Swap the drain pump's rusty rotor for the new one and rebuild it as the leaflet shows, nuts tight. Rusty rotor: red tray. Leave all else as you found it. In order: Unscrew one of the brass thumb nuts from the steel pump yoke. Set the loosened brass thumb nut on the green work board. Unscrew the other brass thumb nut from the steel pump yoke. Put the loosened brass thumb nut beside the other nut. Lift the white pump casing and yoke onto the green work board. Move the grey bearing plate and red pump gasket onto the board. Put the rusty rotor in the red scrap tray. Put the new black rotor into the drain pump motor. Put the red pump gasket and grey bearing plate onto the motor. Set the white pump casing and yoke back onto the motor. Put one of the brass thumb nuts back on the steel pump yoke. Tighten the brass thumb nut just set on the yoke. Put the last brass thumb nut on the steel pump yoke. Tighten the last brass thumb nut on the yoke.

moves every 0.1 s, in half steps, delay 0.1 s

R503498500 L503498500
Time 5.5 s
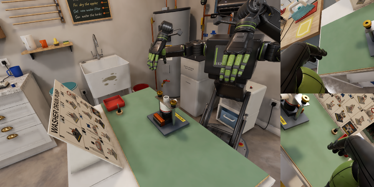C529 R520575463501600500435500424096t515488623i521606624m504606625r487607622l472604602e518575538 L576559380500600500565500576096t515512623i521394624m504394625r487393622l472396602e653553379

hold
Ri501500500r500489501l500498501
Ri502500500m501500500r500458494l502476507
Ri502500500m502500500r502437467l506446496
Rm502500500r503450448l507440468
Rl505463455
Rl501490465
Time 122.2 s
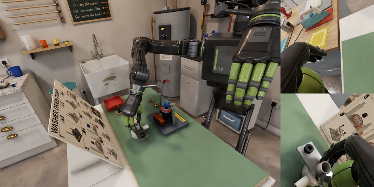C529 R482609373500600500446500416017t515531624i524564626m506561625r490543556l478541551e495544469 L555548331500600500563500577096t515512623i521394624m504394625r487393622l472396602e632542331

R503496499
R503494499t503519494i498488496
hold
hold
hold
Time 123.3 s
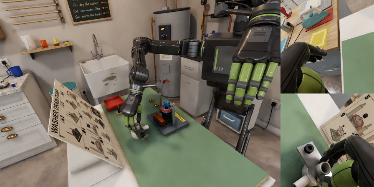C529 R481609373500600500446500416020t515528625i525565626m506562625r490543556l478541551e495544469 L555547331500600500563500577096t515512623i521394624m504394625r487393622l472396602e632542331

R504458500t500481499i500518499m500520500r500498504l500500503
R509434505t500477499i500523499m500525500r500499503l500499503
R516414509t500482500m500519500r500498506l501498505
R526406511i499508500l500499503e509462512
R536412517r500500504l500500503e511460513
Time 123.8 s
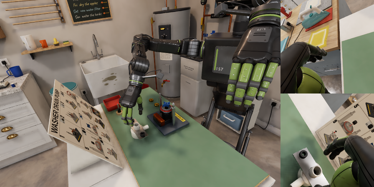C529 R483596373500600500445500416067t515506624i524589625m507588625r490541560l478540555e496540471 L555548331500600500563500577096t515512623i521394624m504394625r487393622l472396602e632542331

R554434527r500500502l500500502e509470521
R572458534r500500502e506480526
R586480542e505486528
R591494546r500500501l501500501e505490528
R589504546r500500501e505494521
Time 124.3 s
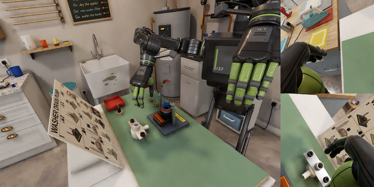C529 R498581381500600500445500416072t515503625i524591625m507590625r490540565l478540558e498532478 L555547331500600500563500577096t515512623i521394624m504394625r487393622l472396602e632542331

R583506540e504492514
R565508531l500499501
R545508522
R524504511
hold
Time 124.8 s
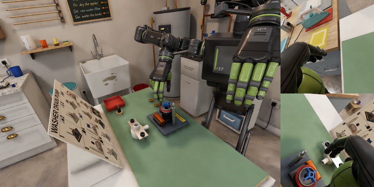C529 R517583391499600500445499416072t515503625i524591625m507590625r490540566l479539560e499531482 L555547331500600500563500577096t515512623i521394624m504394625r487393622l472396602e632542331

hold
R502498501
hold
hold
R502512501
R502530501
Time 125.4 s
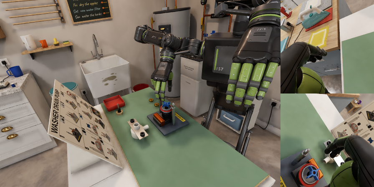C529 R517583391500600500445500416072t515503625i524591625m507590625r490540566l479539560e499531482 L555548331500600500563500577096t515512623i521394624m504394625r487393622l472396602e632542331

R504548502
R504560502
R504562502
R504556502e494516490
R504542502e496512491
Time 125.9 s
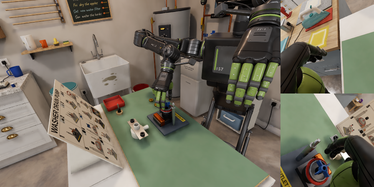C529 R517596391500600500445500416072t515503625i524591625m507590625r490540566l479539560e497536480 L555548331500600500563500577096t515512623i521394624m504394625r487393622l472396602e632542331

R504526500
R503512499500500500500
R502502501
hold
hold
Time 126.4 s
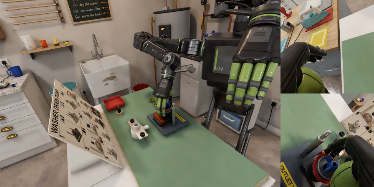C529 R518604391500600500445500416072t515503625i524591625m507590625r490540566l479539560e496538479 L555548331500600500563500577096t515512623i521394624m504394625r487393622l472396602e632542331

Rt500504500i500495500m500495500
hold
Rt500504500i500495500m500495500
Rt500504500i500495500m500495500
Rt500504500i500495500m500495500
Rt500504500i500495500m500495500
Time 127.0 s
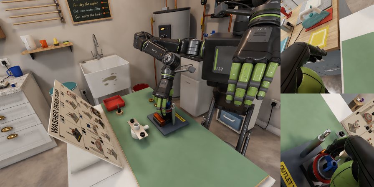C529 R518603391500600500445500416061t515508625i524584625m506584625r490540566l479539560e496538479 L555548331500600500563500577096t515512623i521394624m504394625r487393622l472396602e632542331

Rt500504500i500495500m500495500
Rt500504500i501500500m500495500
Rt500504500i500501500m500495500
Rt500504500m500495500
Rt500504500m499500500
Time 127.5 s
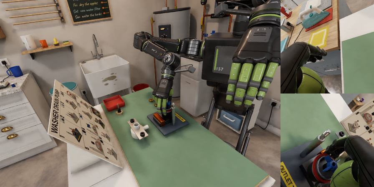C529 R517603391500600500445500416050t515514625i524581626m506577625r490540566l479539560e496538479 L555548331500600500563500577096t515512623i521394624m504394625r487393622l472396602e632542331

Rt500504500m500501500
Rt500502500i500498500m500498500
Rt500505499i500495500m500495499r500500498l500501498
Rt500507499m500494499r500500497l501500497
Rt500509499i499494500m500495499l501500497
